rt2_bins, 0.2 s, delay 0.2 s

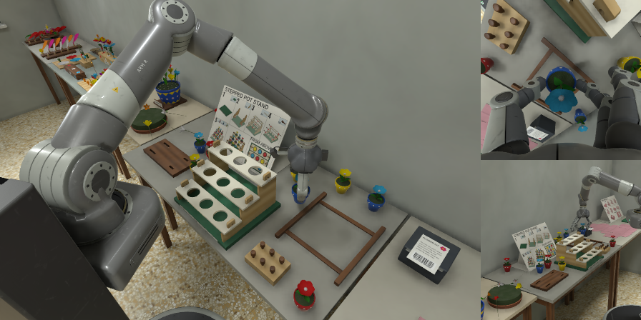R 480 -361 191, -1 0 -100, 99 14 -1, 54, tips 0 -40 176, 30 95 176, 0 38 178, -30 95 176. Base. Camera -200 -419 856, 72 28 -63, 31 -95 -6

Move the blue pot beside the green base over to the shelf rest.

0 126 102 103 128 128 128 189 128 128 128 128 128 128 128 128 128 128 128 128 128 128 128
